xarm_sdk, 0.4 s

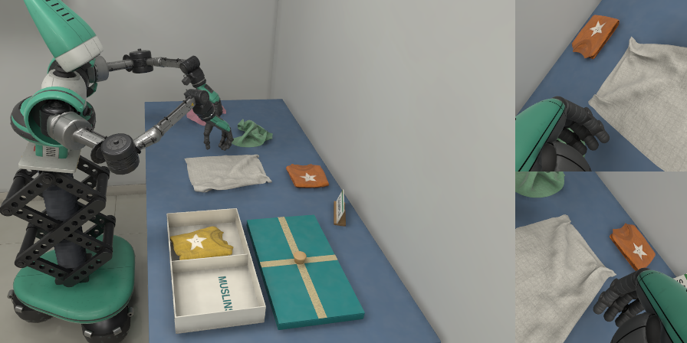R 574 -186 190, -12 -5 -99, 93 35 -13, 38, tips 15 20 124, 21 73 125, 4 73 125, -12 73 122, -27 75 110. L 572 68 185, -14 6 -99, -93 35 15, 38, tips 15 -20 124, 21 -73 126, 4 -73 126, -12 -74 122, -27 -76 109. Base. Camera 384 -1653 990, 20 83 -52, 98 -20 7
right.set_servo_cartesian([574.3, -186.0, 189.7, -172.3, 0.2, 110.7])
right.set_gripper_position(337)
right.move_thumb(15.4, 20.4, 124.5)
right.move_index(21.0, 73.5, 125.5)
right.move_middle(3.7, 73.4, 125.5)
right.move_ring(-12.4, 73.2, 121.8)
right.move_little(-27.4, 75.3, 109.7)
left.set_servo_cartesian([572.1, 68.2, 185.1, 171.5, 0.3, -110.7])
left.set_gripper_position(333)
left.move_thumb(15.5, -20.4, 124.2)
left.move_index(21.3, -72.8, 125.5)
left.move_middle(3.7, -73.1, 125.6)
left.move_ring(-12.3, -73.9, 121.5)
left.move_little(-27.3, -75.8, 109.1)
base.move(0.0, 0.0, 0.0)

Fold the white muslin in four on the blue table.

right.set_servo_cartesian([612.5, -183.3, 126.2, -176.9, 0.2, 102.1])
right.set_gripper_position(338)
right.move_thumb(15.4, 19.8, 124.5)
right.move_index(21.1, 73.8, 125.6)
right.move_middle(4.1, 74.0, 125.5)
right.move_ring(-12.7, 73.5, 122.0)
right.move_little(-27.4, 75.5, 109.7)
left.set_servo_cartesian([607.3, 57.6, 122.9, 176.2, 0.6, -99.7])
left.set_gripper_position(335)
left.move_thumb(15.4, -20.5, 124.2)
left.move_middle(4.0, -72.7, 125.2)
left.move_ring(-12.8, -74.1, 121.1)
left.move_little(-27.2, -75.8, 109.0)
base.move(0.1, 0.1, 0.0)
